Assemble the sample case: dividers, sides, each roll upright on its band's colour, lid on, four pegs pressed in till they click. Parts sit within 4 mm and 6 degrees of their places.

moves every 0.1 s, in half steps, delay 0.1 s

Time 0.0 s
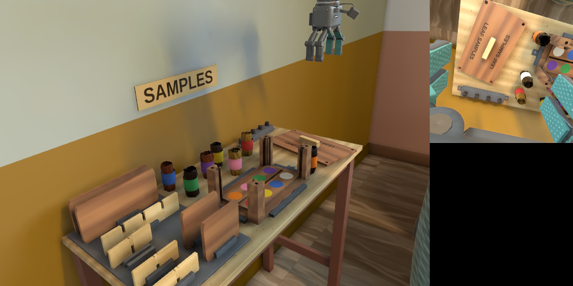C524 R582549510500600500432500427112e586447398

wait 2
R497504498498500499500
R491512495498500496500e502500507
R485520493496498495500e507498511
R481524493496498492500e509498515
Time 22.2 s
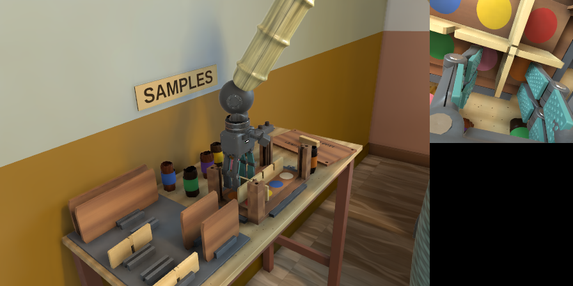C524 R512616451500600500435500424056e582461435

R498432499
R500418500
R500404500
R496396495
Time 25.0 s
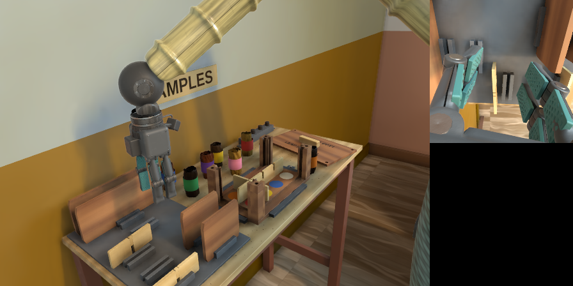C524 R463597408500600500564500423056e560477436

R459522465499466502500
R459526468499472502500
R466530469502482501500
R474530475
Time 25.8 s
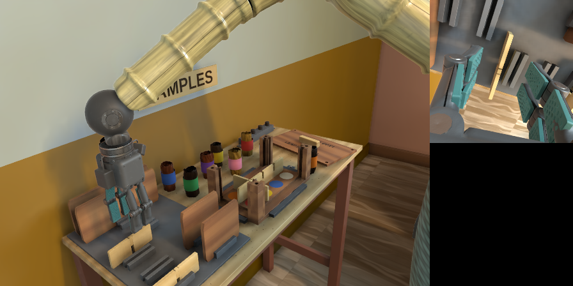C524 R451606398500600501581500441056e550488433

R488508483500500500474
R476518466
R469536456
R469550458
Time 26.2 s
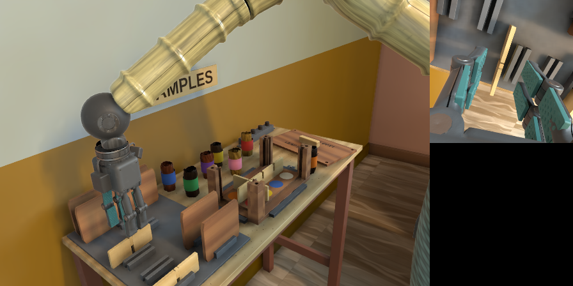C524 R449607395500600500581500441035e547489430

R481554472499502502500e467540487
R490546487e480530500
R498526496499500502500e490516503
R501508498e497504500
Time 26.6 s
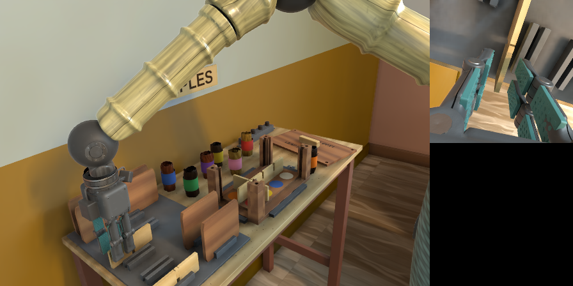C524 R444618388500600500580500440030e540497426

hold
hold
R500500500500500500470
R500500500
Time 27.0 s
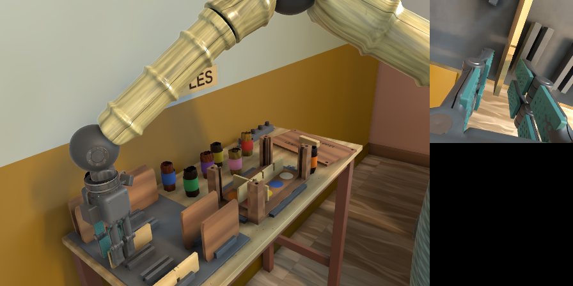C524 R444619388500600500580500440030e539497426

hold
hold
R500496500
R500478500500502500500
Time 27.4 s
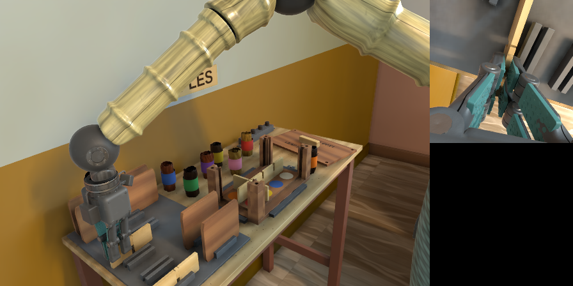C524 R444619388500600500580500440005e539498426

R500456500500504500500
R506430505500514500500
R515414514500526500500
R532414530500534500500
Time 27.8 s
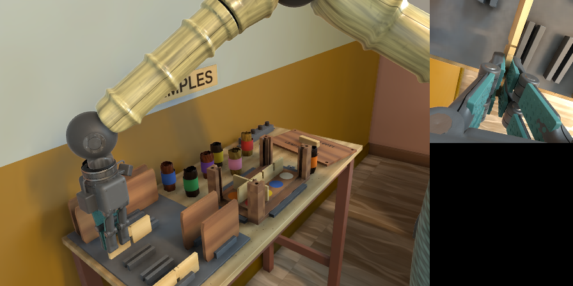C524 R445608389499600500576500434005e545489425

R549424545498536499500
R562448561498536499500e565442530
R572470571498536499500e567450534
R576486574500536497500e565454530
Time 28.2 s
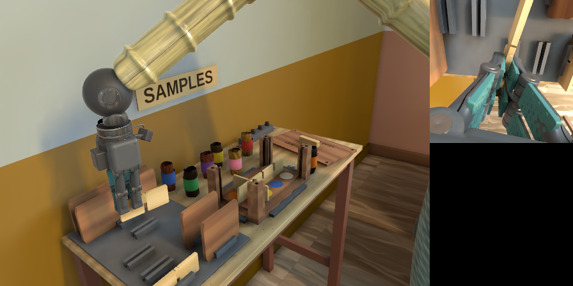C524 R456594400499600500556500417005e559476430

R576490574501536498500e563458526
R576494574501536498500
R578496573500536497500
R576494574498536499500
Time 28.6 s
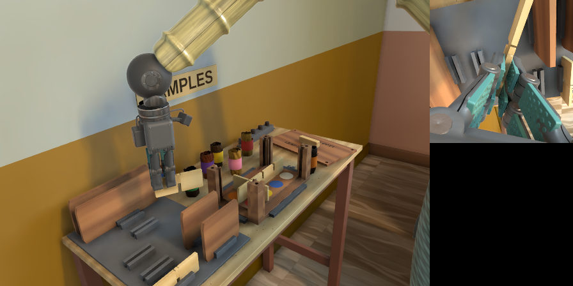C524 R470592414499600500535500406005e569469435

R576492574500536500500
R576492574501536498500
R576494574501534498500e561474517
R575494573501534498500e562476518
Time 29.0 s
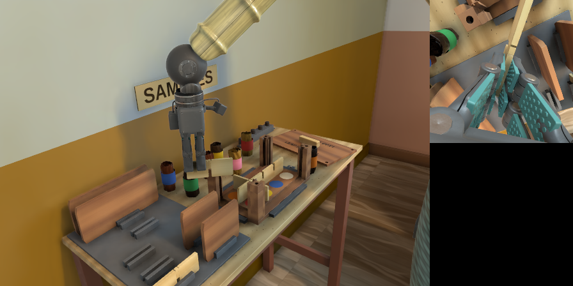C524 R489591432499600499505499400005e587460440

R576494574501536498500
R578494573501536498500
R578494573500536500500
R576494574498536499500
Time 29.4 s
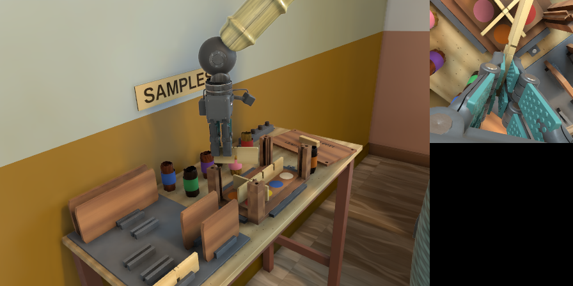C524 R505590447499600500479499402005e600455442

R576496574500536497500e556486513
R575500573501536498500
R572510571501536498500
R563534562501534498500
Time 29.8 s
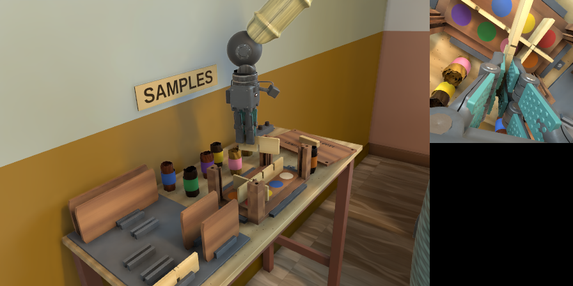C524 R520590462499600499456499410005e610453444

R552558550501532498500
R528562529501524498500
R510550510501514498500
R501526498
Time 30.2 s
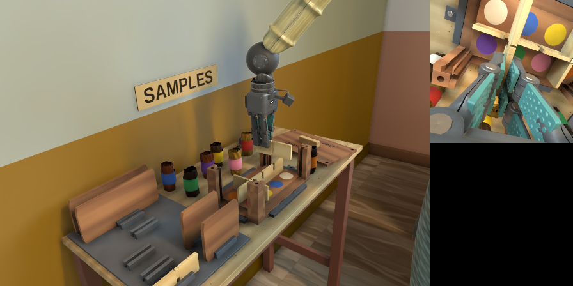C524 R531600473499600499437499422005e610454447

hold
R500500500
hold
hold
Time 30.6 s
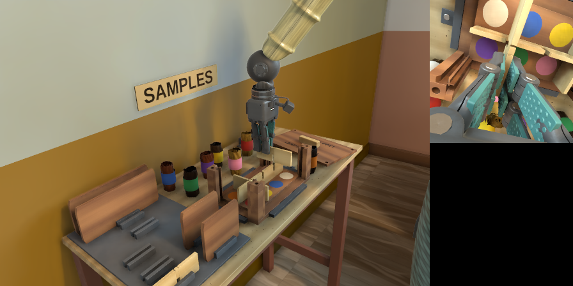C524 R531603473500600500435500424005e607455447

R498510499
R500520500
R500526500
R500526500
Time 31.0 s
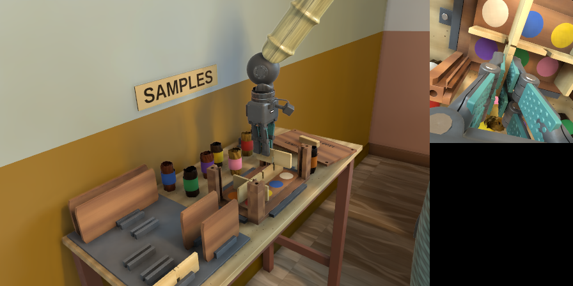C524 R531606473500600500435500424005e604457448

R500526500
R498524499e487512510
R498524499e487512510
R500522500e487512507
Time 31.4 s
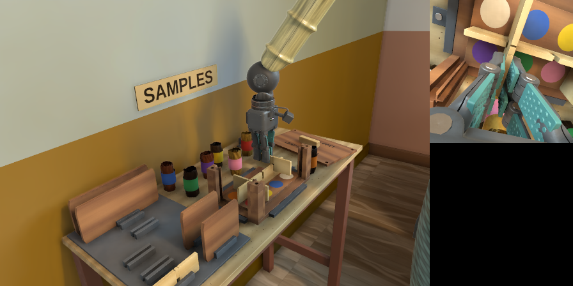C524 R531612473500600500435500424005e601459450

R500522500e485510506
R500520500e486508505
Re492504504
hold
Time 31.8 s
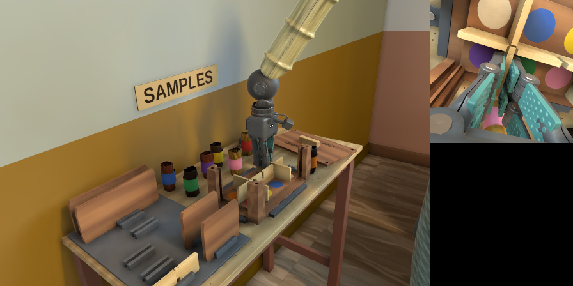C524 R531616473500600500435500424005e598461450

R500500497
hold
hold
hold
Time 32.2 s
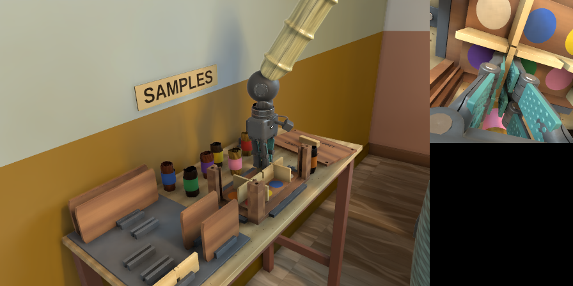C524 R531616473500600500435500424005e598461451

R500498500500500500540
R500500500500500500540
R500500500500500500539
hold
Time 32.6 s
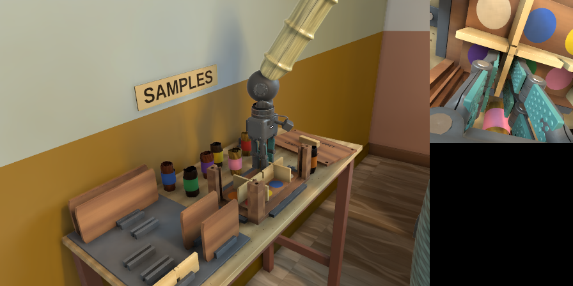C524 R531616473500600500435500424029e598461451

hold
hold
R500488500
R500468500
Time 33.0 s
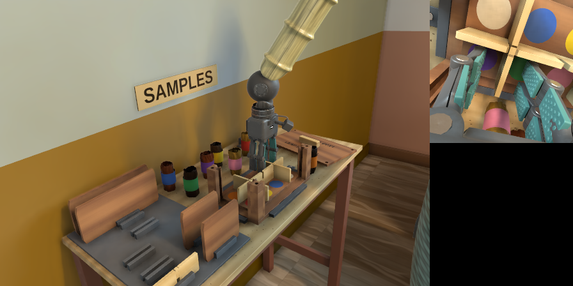C524 R531616473500600500435500424048e599461450

R498446493500494500500
R491428483500482500500
R481430463500470500500
R468444440500466500500e523482483
